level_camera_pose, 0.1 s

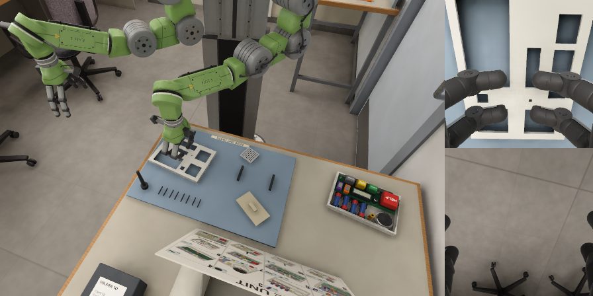R -542 633 699, 0 100 0, -8 0 -100, 126, tips 18 -74 147, 18 74 147, -18 74 147, -18 -74 147. L -148 729 538, 1 100 0, 46 0 89, 21, tips 18 18 131, 18 -18 130, -18 -18 130, -18 19 130. Base. Camera 1579, 0 80 60, 100 0 0
R365658425500600500492500400126t500500500i500500500m500500500r500500500 L463682385501600500546500589021t500500500i500500500m500500500r500500500 B500500500

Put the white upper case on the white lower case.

L460683386500600500546500589021
